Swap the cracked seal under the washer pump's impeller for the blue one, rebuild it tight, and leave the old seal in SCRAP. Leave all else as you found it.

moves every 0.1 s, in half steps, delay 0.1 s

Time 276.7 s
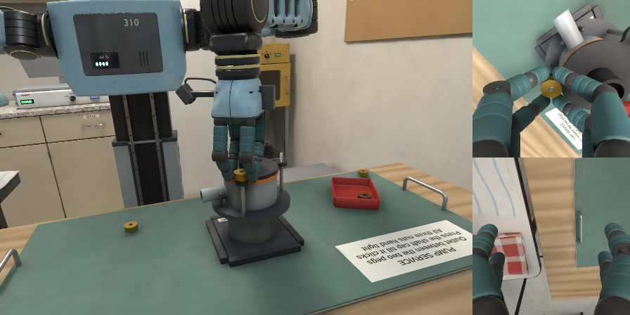C519 R382519359500600500599500517112t519434631i519566631m481566631r481434631e322469406 L498541357500600500529500596008t518512631i519488631m481488631r481512631e529482428

Lr500502500
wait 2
L500476502t500504500i500496500m500496500r500504500
L497456505500496500500
L474444514498468500500m500497500
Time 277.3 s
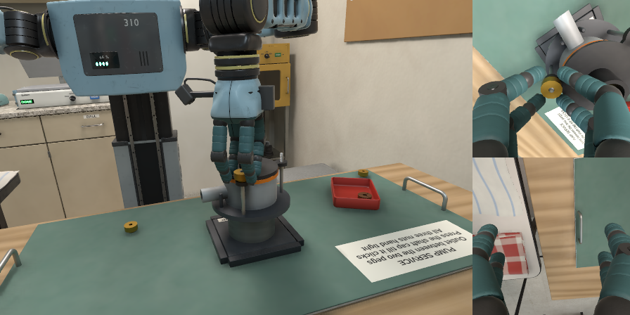C519 R382519359500600500599500517112t519434631i519566631m481566631r481434631e322469406 L498539357500600500529500596015t518516631i519484631m481484631r481515631e529480428

L443450527500434500500
L415466537500400500500e486480490
L399484543500380500500e479484483
L391504545500368502500e475488480
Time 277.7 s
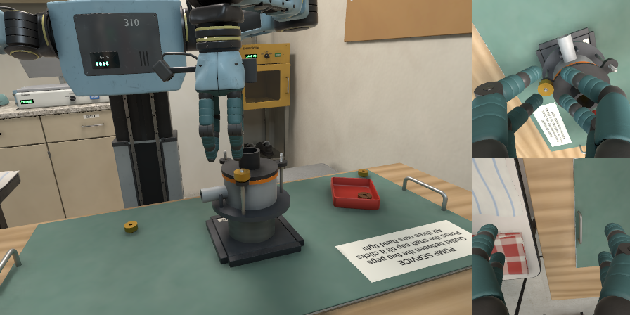C519 R383519359500600500599500517112t519434631i519566631m481566631r481434631e322469406 L487531362500600500488500599020t518518631i519482631m481482631r481518631e527477427

L392522547500366502500
L397548544500374502500
L405572543500382502500
L409588540500388502500
